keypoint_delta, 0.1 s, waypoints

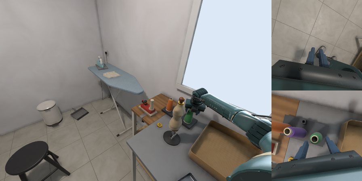R 391 520 578, 16 93 34, 91 -1 -40, 58. L -344 963 -176, -6 98 21, 66 -12 75, 15. Base. Camera 1450, 0 51 86, 100 0 0

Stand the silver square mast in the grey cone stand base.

R501492487510510480486511441 L500500500500500501500500501 B500500500
